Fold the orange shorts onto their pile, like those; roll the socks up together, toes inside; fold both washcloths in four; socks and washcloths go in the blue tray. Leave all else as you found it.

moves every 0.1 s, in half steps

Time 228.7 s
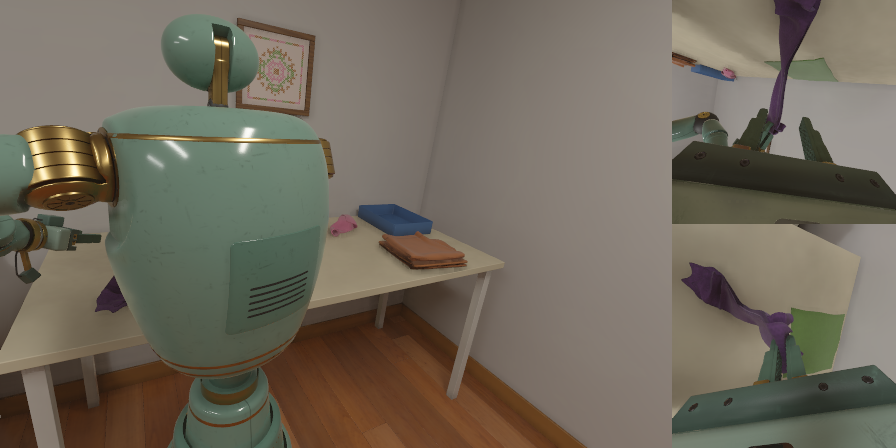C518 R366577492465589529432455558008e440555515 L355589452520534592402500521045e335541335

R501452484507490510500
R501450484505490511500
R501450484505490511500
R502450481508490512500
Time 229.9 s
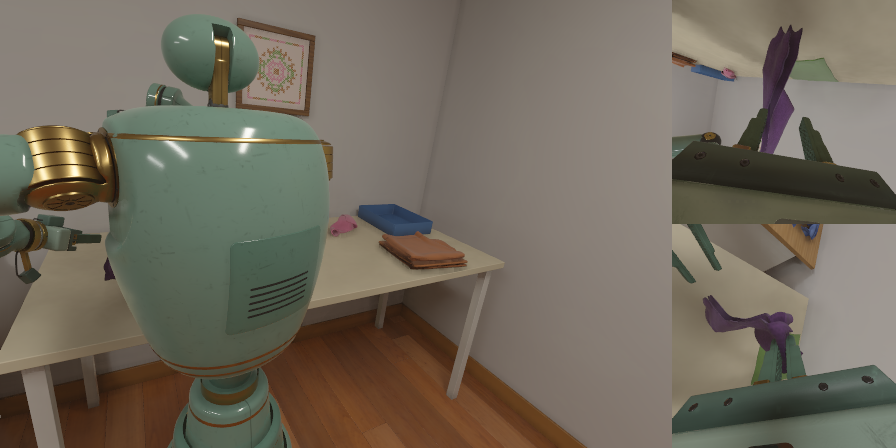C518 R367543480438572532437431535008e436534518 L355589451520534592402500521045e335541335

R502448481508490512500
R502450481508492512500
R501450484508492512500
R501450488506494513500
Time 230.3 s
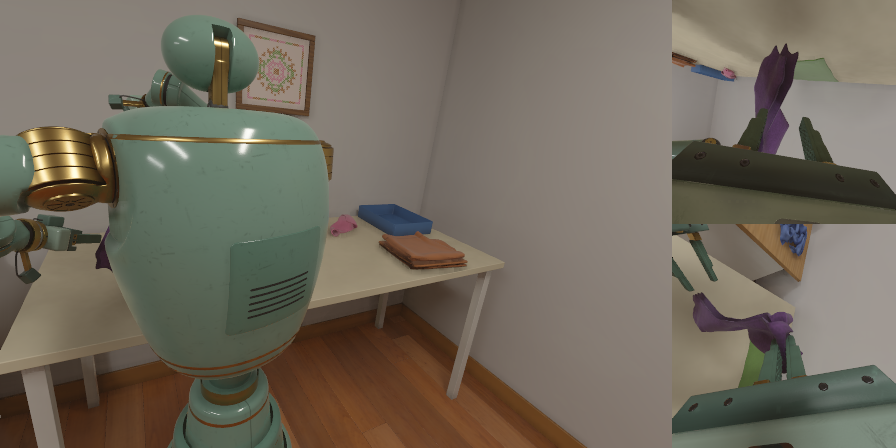C518 R367533477432566531440425528008e435528517 L355589451520534592402500521045e335541335

R499452494506498513500
R500454496506500513500
R500454496506500513500e504464500
R500454496506500513500e504466500
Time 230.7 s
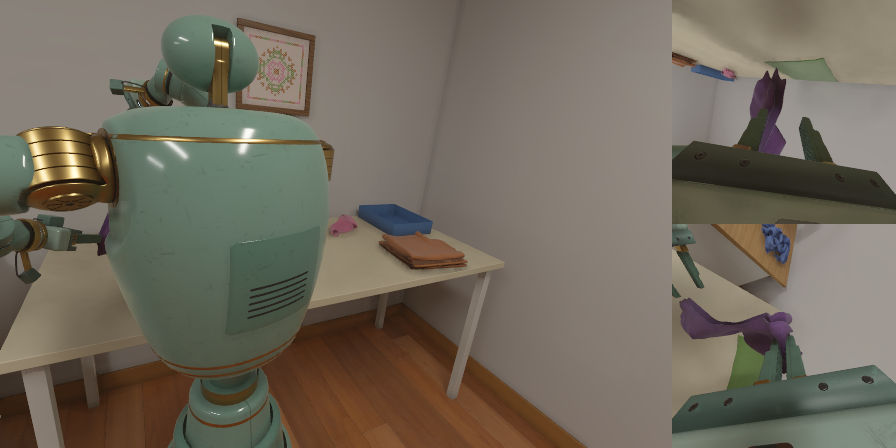C518 R367522475425557533448418523007e435521517 L355589451520534592402500521045e335541335

R500454496504500513500
R500454496505500515500
R498456496506500513500
R499474498504500507500
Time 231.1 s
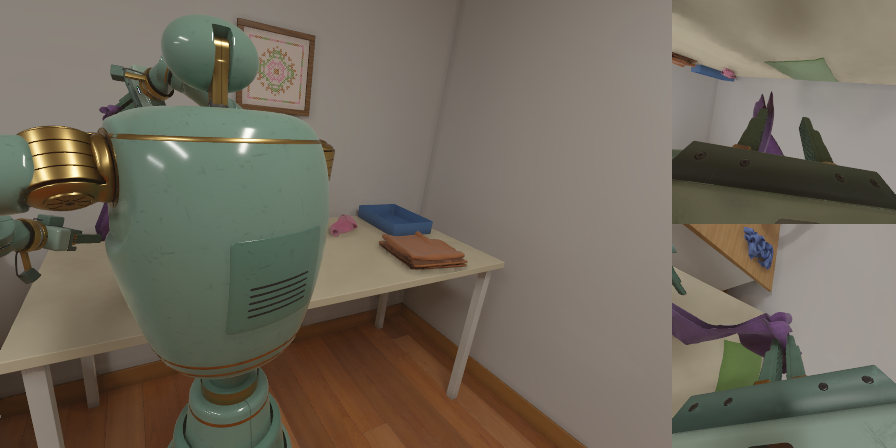C518 R367513474420549535455413520007e435516516 L355589452520534592402500521045e335541335

R501490497
hold
hold
hold
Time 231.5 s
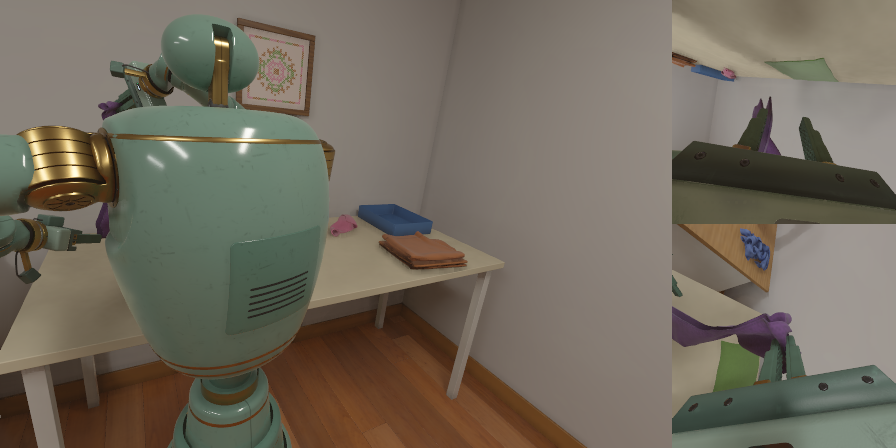C518 R366511474419547536457412519007e435516515 L355589451520534592402500521045e335541335

hold
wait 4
L504494494498506501510e509508487
L504488485496510502521e514506480
L503488479496510502500e514498482
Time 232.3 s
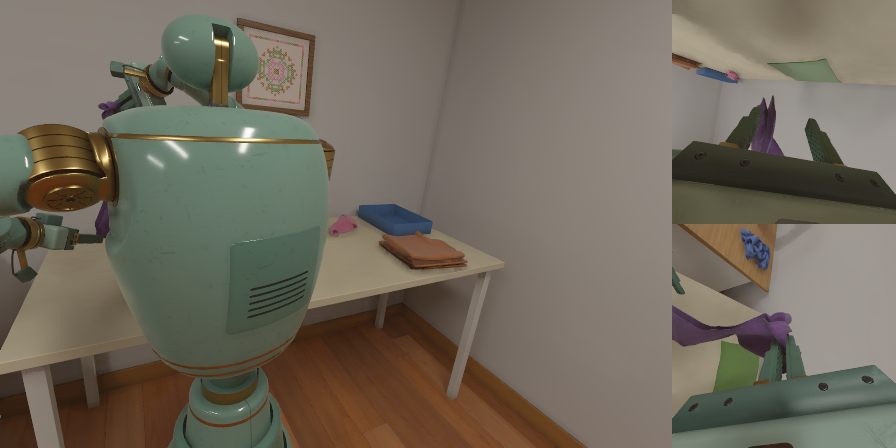C518 R366511474419547536457412519007e435516516 L355588450523536590403500525066e337542333

L505484484496512502500e507492488
L512482497495516503500
L514482506493518504500
L515480513491518504500
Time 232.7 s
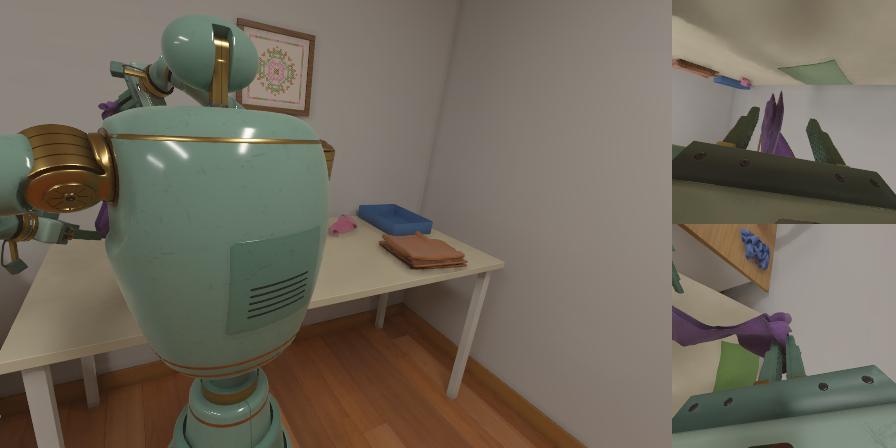C518 R366511474419547536457412519007e435516515 L357585448531539587406500534066e337541332

L515482513491518504504
L514482511491518504500
L513482509493516504500
L508488507495510503500
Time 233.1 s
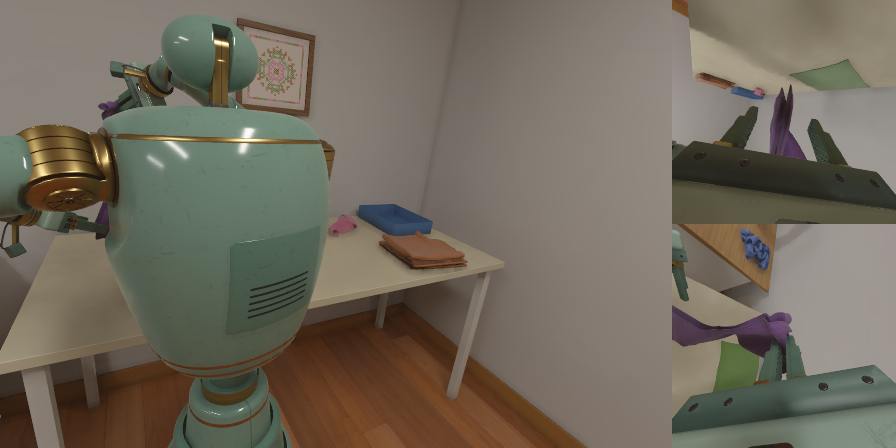C518 R366511474419547536457412519007e435516515 L360580451542546578412499548070e334542337

hold
hold
L502498499
hold
hold
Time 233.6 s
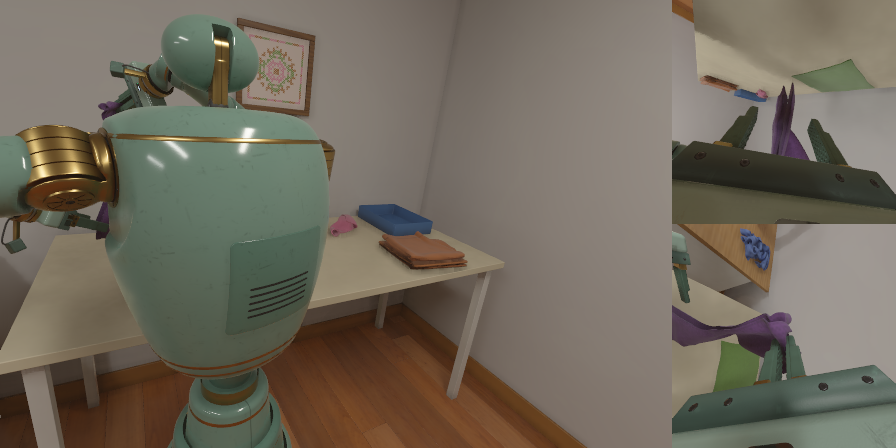C518 R366511474419547536457412519007e435516515 L361580452543547577413500549070e334542338

L507508510
L513518522
L515522526
L515520526
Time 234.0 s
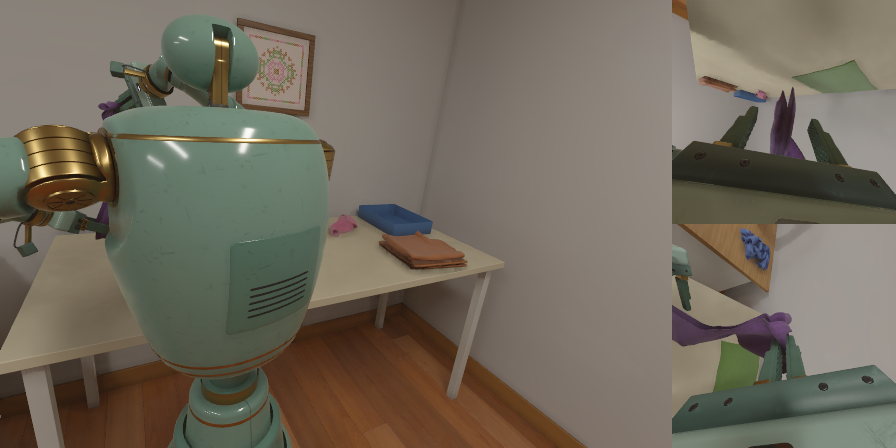C518 R366511474419547536457412519007e435516515 L363584456543547577413500549070e333546342

L517520525
L517520525
L516520523
L513520522
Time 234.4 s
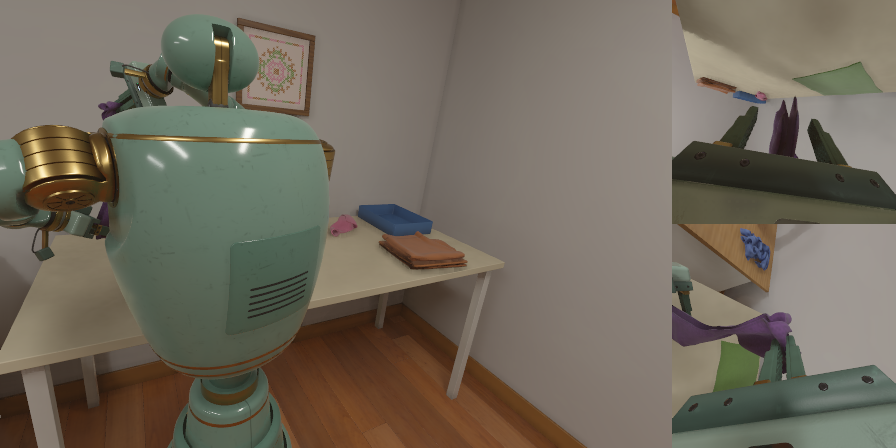C518 R366511474419547536457412519007e435516515 L367588462543547577413500550070e331551348

L507512514
L504504505
hold
L502498499500500500482
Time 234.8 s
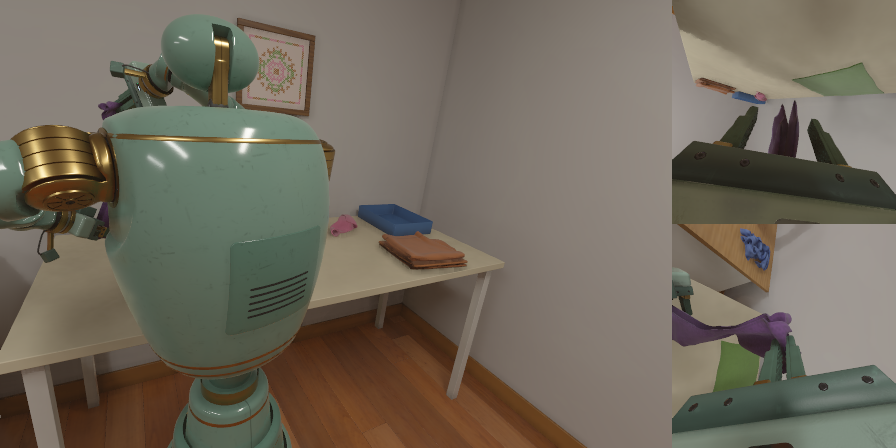C518 R366511474419547536457412519007e435516515 L368589463543547577413499549070e331553350

hold
hold
hold
L500500500502500499483
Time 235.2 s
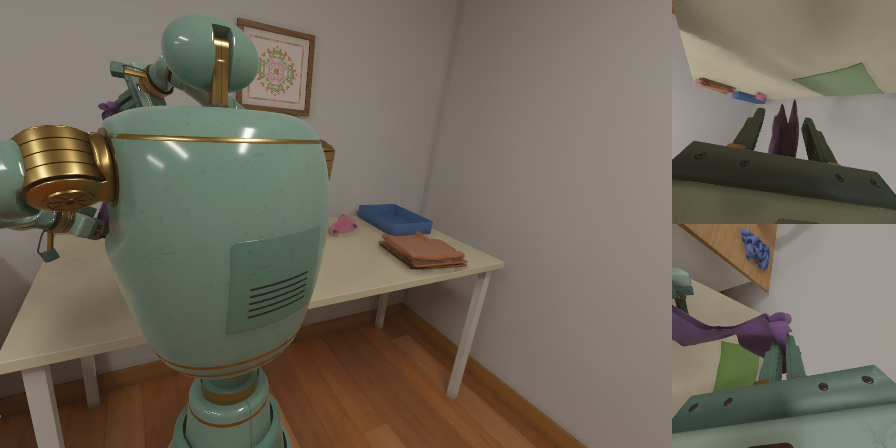C518 R366511474419547536457412519007e435516515 L368589463543547577413500549038e331553350

hold
L502498499500500500500
L502498499
L502500499500500500493
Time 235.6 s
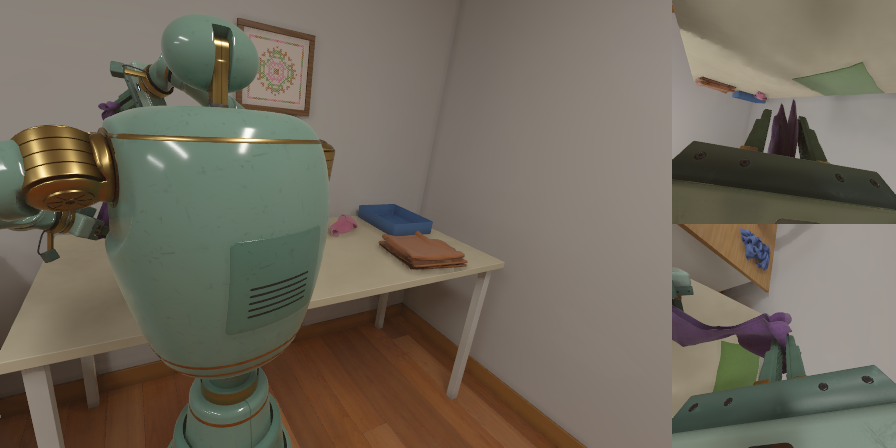C518 R366511474419547536457412519007e435516515 L368589463543547577413500549028e331553350

hold
hold
hold
L500498500500500500493
hold
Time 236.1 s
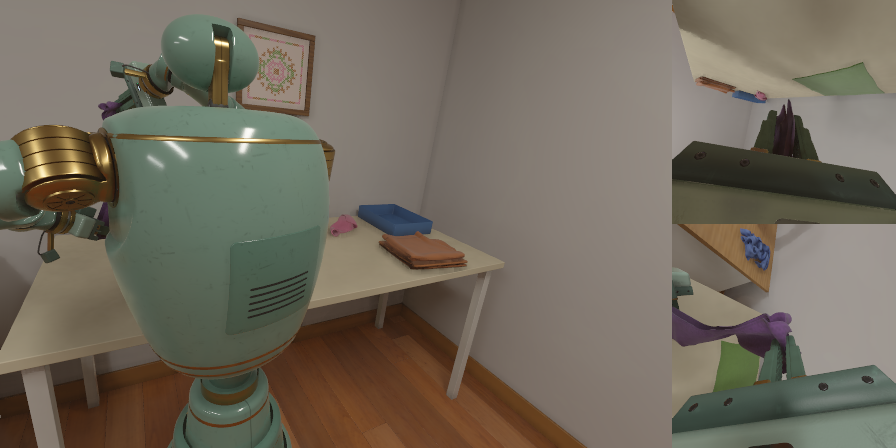C518 R366511474419547536457412519007e435516515 L368589463544547577413500549021e331553350

hold
hold
L502500499500500500493
hold
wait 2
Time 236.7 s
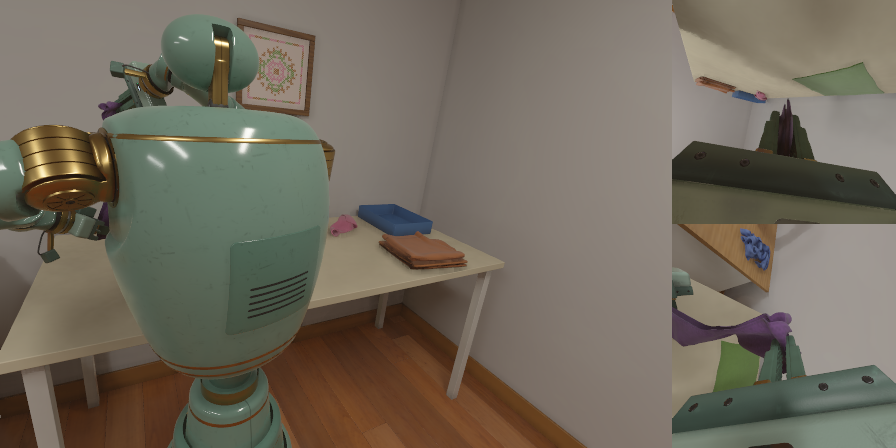C518 R366511474419547536457412519007e435516515 L368589463544547577413500549014e331553350

L500498500500500500494
hold
hold
hold
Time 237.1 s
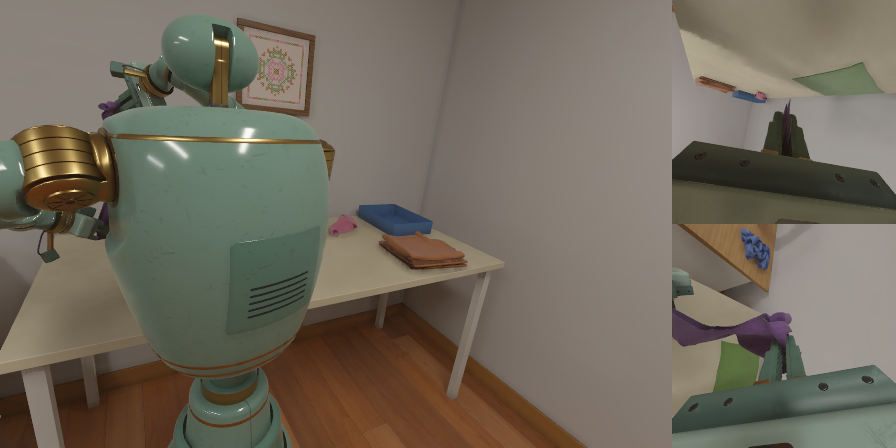C518 R366511474419547536457412519007e435516515 L367589463544547577413500549007e331553350

L502500499500500500493
hold
hold
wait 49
R487504509498500496500 L502492499
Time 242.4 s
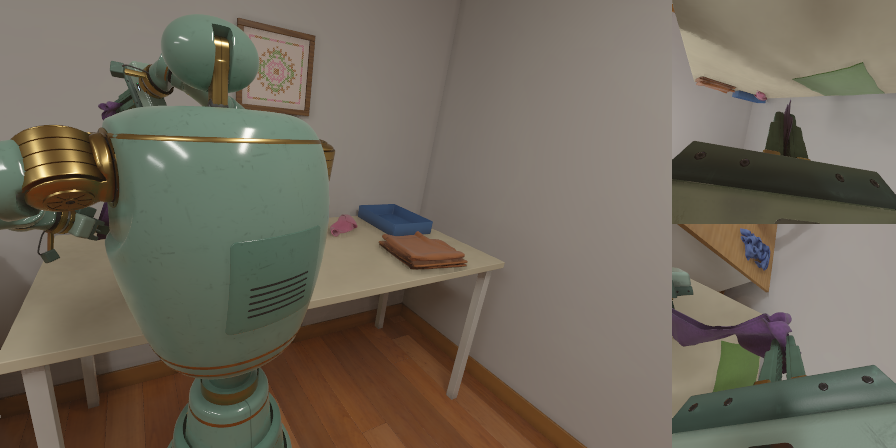C518 R366511474419547536457412519007e435516515 L368589463544547577413500549004e331553350

R471508519496500493500 L504486500
R464510522496500491500 L505484502502500499500
R464512522496500491500e487528491 L507484501
R466510521496500493500e485526487 L507484501504502498500
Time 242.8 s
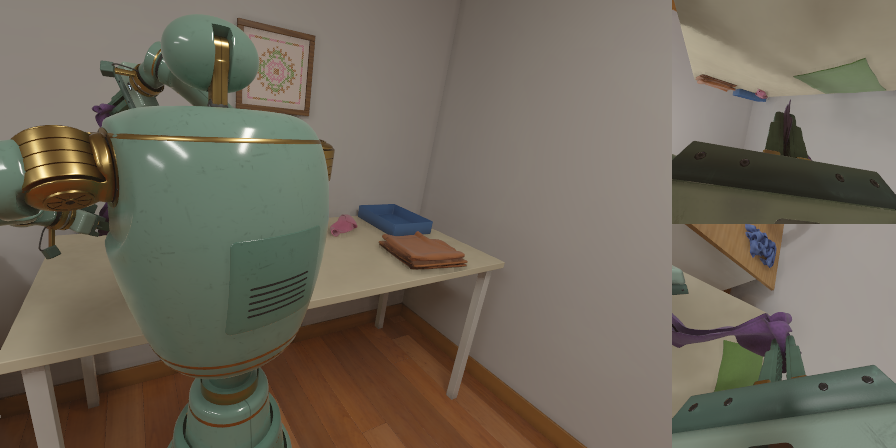C518 R359513479423554534451416522007e432521514 L369586463544546577413500549004e331552350

R466510521498500492500e484522486 L507484501
R466510521496500491500 L507484501
R466510521496500491500 L507484501502500499500
R468508520496500493500 L507484501
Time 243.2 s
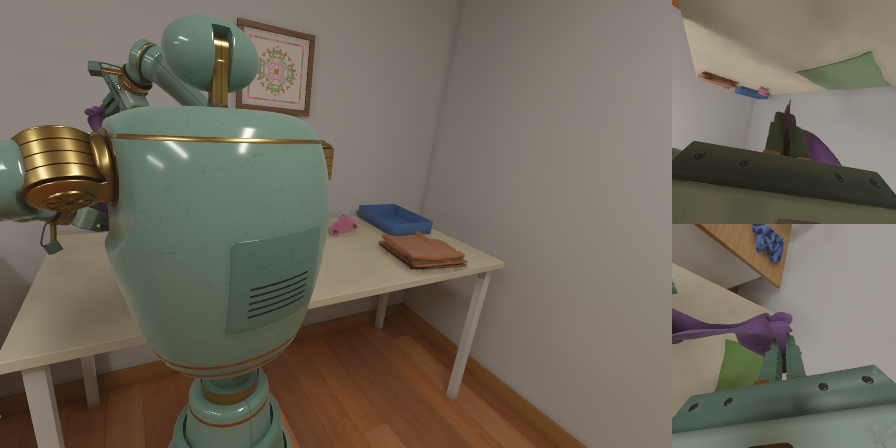C518 R351516484427560532445420525007e429524511 L370583464545544578413500550004e331552350

R467510519496500493500 L507482501502500499500
R466510521496500491500 L507482501504502498500
R469512519496502491500 L507484501
R483524511496502491500 L507482501502500499500
